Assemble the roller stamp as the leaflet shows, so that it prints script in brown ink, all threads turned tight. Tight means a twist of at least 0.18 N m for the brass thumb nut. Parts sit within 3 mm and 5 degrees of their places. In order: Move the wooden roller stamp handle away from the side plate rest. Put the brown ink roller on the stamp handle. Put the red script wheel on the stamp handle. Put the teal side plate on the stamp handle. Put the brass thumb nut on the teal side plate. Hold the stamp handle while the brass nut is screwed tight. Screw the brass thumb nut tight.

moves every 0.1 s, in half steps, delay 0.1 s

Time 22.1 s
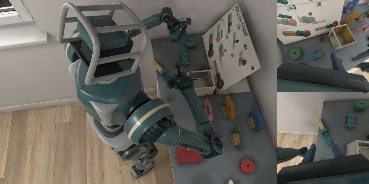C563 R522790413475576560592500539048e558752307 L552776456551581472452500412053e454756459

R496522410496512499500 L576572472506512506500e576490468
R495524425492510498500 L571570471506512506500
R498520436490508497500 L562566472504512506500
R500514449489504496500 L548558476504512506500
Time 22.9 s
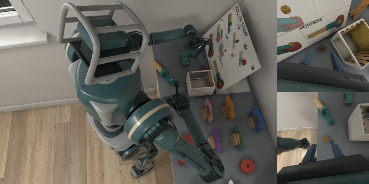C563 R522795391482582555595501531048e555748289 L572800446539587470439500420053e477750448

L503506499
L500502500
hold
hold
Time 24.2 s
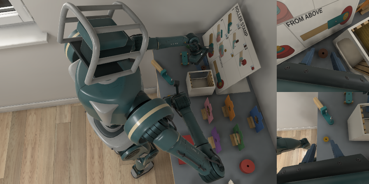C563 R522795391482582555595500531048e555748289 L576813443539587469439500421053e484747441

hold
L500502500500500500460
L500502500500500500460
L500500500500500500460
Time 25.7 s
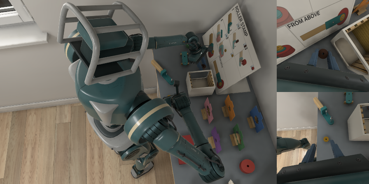C563 R522795391482582555595501531048e555748289 L573807443538587468435500424028e477751446

L409468481498532499500e421542529
L396474478498528499500
L394478476498522499500
R500502500 L394482471497516501500
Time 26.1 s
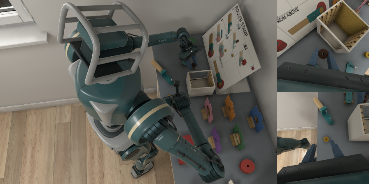C563 R522795391482582555595500531048e555748289 L554801439532586460422501438028e459759452

L394482471497512501500
L403486475e413520507
L411492477499502502500
L425500480501496503500
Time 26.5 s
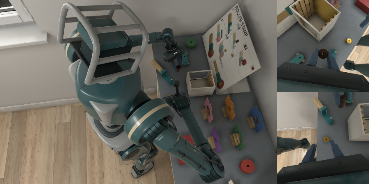C563 R522795391482582555595501531048e555748289 L532797434529586458418501443028e440763455

L441506487501492503500
L462512494499492502500
L480516498500496500500
L492512499500498500500
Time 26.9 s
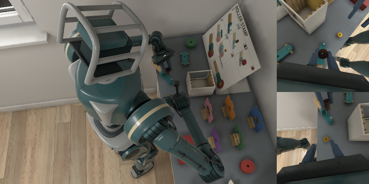C563 R522795391482582555595501531048e555748289 L521799432530587460420500440028e430764455

L498506499
hold
hold
hold
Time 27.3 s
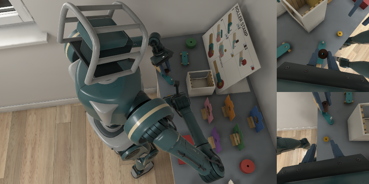C563 R522795391482582555595501531048e555748289 L521800432531587461421500439028e430765455

L501504504
L502508507
L502510507
L501512503
L500512500
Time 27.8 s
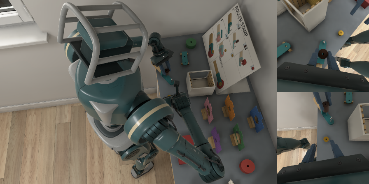C563 R522795391482582555595500531048e555748289 L521802433531587460421500439028e430765455

L498512499
L500510500
L500510500
hold
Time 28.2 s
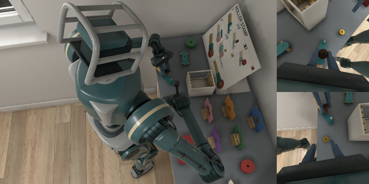C563 R522795391482582555595500531048e555748289 L521804433531587460421500439028e429765454

hold
hold
R508486496 L499510502
R518472491500502500540 L499522502
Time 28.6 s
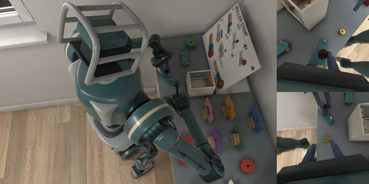C563 R522795391482582555595501531048e555747289 L521805433531587460421500439028e429765454

R533464481500510500500 L500530500
R552464471498518499500 L500530500
R571464458498526499500 L500524500
R583468447498530499500 L501514498500500500518
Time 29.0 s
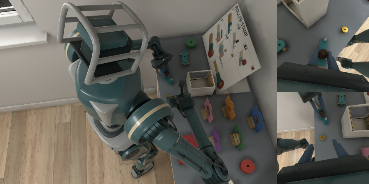C563 R533787385489582556598501519077e557738281 L521811433531587460421500439028e429766453

R588472436498530499500 L501506498
R589474434498530499500
R588478432498528499500
R589482428496528499500 L499498502
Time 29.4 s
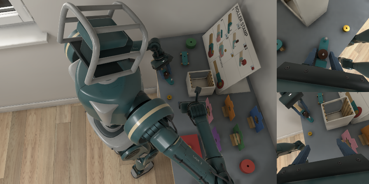C563 R551781371501583556600501497088e555719267 L521812433530587460421500439046e429766452

R583486426496528499500 L497486503e498502499
R584488422498528499500 L495470509500498500500
R580490423497526501500 L486454518498492499500
R581494421496526501500 L473444531497484497500
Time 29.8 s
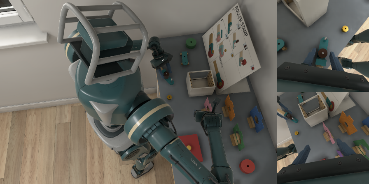C563 R567779357511584553598500480088e550700259 L520808434531586461421500438046e427765454

R579498419496528501500 L453448546495476496500
R576502415496528501500 L440456554495472496500
R574506415496528501500 L433470556495474496500e410472506
R575510413496528501500 L430482553495476496500e410468500
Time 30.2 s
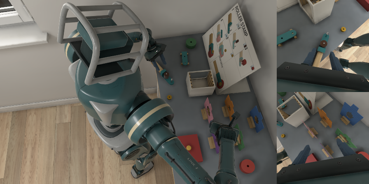C563 R583779340520586547592500460088e545689257 L510797444540584464433500425046e411760457

R571516412495528503500e489486494 L437490545497480497500e419468497
R569522411495528503500 L446494537497484497500
R565530412495528503500 L460496527499488497500
R563540411492530504500 L470498522499490497500
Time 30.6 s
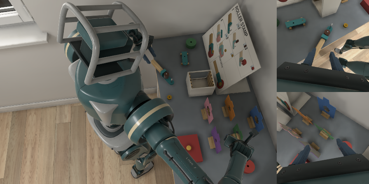C563 R598783321527588540582501442088e544687256 L497795453547582468444500417046e396753456

R553548421494530504500 L484500511
R546552431494530504500
R534552446494526504500
R524548464494520504500
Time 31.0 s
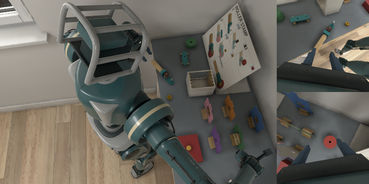C563 R609793306531590529568501426088e547693257 L494795455549582469447500415046e394752456

R515538480495514503500
R509528492
R505514497500502500500
hold
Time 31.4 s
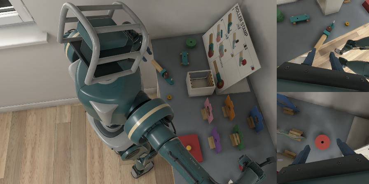C563 R612801302532591525561500421088e549698258 L494795455549582469447500415046e394752456

R500500500
hold
hold
R498518506
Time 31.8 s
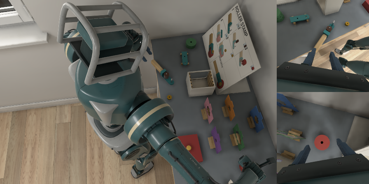C563 R612801302532591525561500421088e549698258 L494795455549582469447500415046e394752456

R497536510500502500500
R501552511
R505554510
R506546508
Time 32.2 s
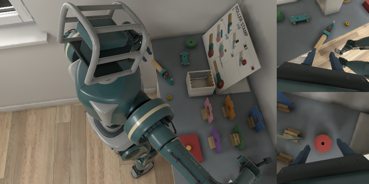C563 R612810304532591525561500420088e551706260 L494795455549582469447500415046e394752456

R505532504
R502516501
hold
hold
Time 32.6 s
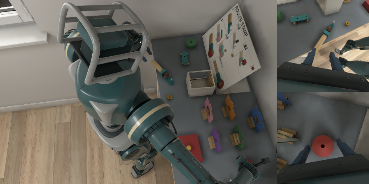C563 R613815305532591525561500420088e551710261 L494795455549582469447500415046e394752456

R500498500498500499460
R500500500498500499460
R500500500500500500460
R500500500500500500460
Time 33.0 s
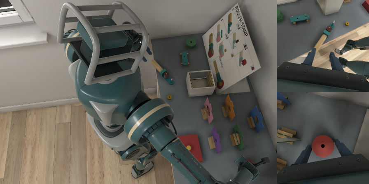C563 R613815305532591524561500420069e551710261 L494795455549582469447500415046e394752456

R500500500500500500460
R500500500500500500490
R500500500500500500490
R500500500500500500490
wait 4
R498482499
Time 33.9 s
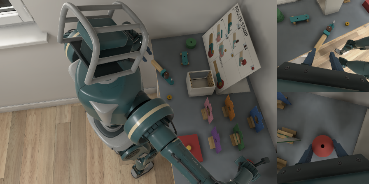C563 R613815305532592524561500420062e551710261 L494795455549582469447500415046e394752456

R496462501
R484436503497496503500
R468420506492492510500
R455412517491490514500
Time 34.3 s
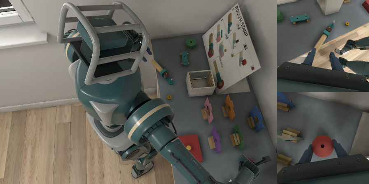C563 R610805305530592523562499422062e549700259 L494795455549582469447500415046e394752456

R443414532491488514500
R434422546490486511500
R429432555491486510500
R426444564492486510500
